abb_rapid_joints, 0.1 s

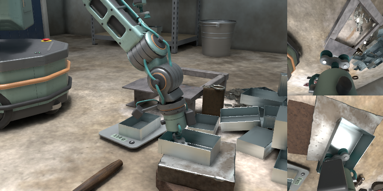R joints 93 41 2 52 4 -25 -43, 565 -661 83, 20 -16 -97, -2 -99 16, 0. L joints 130 -1 31 86 15 -39 71, 601 28 356, 7 -24 -97, 87 -45 17, 40. Torso joints 18. Camera 340 -1299 458, 19 93 -32, 98 -20 -1
T_ROB_R: MoveAbsJ [93.0,41.3,1.8,52.2,3.6,-25.2,-43.4], vmax, fine, tool0;
T_ROB_R: g_MoveTo 0.0;
T_ROB_L: MoveAbsJ [130.0,-0.6,31.5,85.7,15.1,-38.8,71.2], vmax, fine, tool0;
T_ROB_L: g_MoveTo 40.0;
Set_torso [18.4];

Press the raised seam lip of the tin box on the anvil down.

T_ROB_R: MoveAbsJ [94.7,41.4,1.1,54.1,4.0,-24.3,-43.7], vmax, fine, tool0;
